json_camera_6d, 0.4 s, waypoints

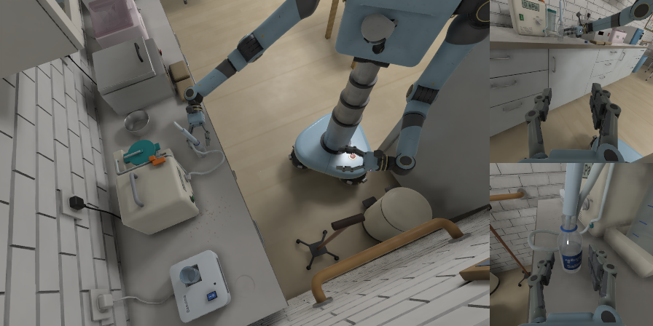R -196 -75 1081, 14 98 -16, -99 15 4, 60. L 387 -19 1031, -93 -11 36, 23 -93 29, 68. Camera 1762, -10 -44 -89
{"right": {"position": [-0.196, -0.075, 1.081], "rotation": [-0.062, -0.154, -0.986, -0.988, 0.149, 0.039], "gripper": 0.060}, "left": {"position": [0.387, -0.019, 1.031], "rotation": [-0.296, -0.354, -0.887, 0.228, -0.928, 0.294], "gripper": 0.068}}

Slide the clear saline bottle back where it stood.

{"right": {"position": [-0.189, -0.134, 1.086], "rotation": [-0.077, -0.121, -0.990, -0.994, 0.088, 0.066], "gripper": 0.090}, "left": {"position": [0.387, -0.020, 1.031], "rotation": [-0.296, -0.354, -0.887, 0.227, -0.928, 0.295], "gripper": 0.068}}
